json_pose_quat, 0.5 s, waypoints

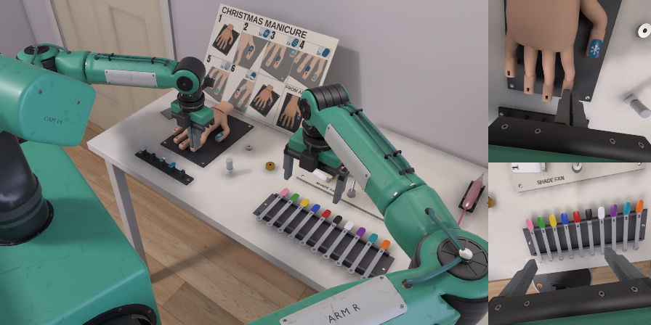R 579 -16 141, 0 1 -100, 28 -96 -1, 110. L 512 359 51, -1 0 -100, 26 -96 0, 2. Base. Camera 63 -448 793, 45 59 -67, 79 -61 0
{"right": {"position": [0.579, -0.016, 0.141], "rotation": [0.004, -0.990, -0.141, 0.000], "gripper": 0.110}, "left": {"position": [0.512, 0.359, 0.051], "rotation": [0.000, -0.991, -0.133, 0.003], "gripper": 0.002}, "base": [0.000, 0.000, 0.000]}

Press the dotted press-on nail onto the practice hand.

{"right": {"position": [0.579, -0.016, 0.142]}, "left": {"position": [0.508, 0.358, 0.063], "rotation": [-0.001, -0.991, -0.134, 0.003], "gripper": 0.020}}
